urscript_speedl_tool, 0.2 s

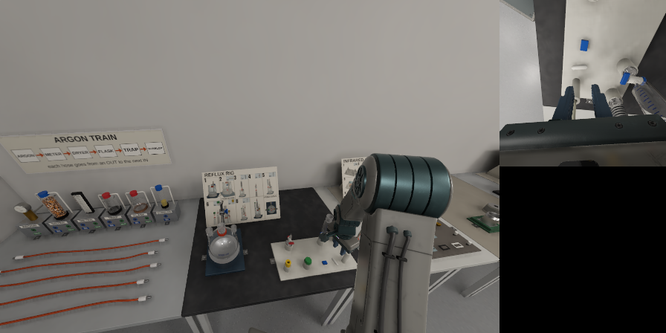R 377 664 412, 19 98 7, -38 1 93, 26. Base. Camera 763, 0 53 85, 100 0 0

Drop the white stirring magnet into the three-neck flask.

speedl(in_tool([0.003, -0.001, 0.032, 0.00, 0.00, 0.00]), a=5)
rq_move(194)
set_base([0.000, 0.000, 0.00])
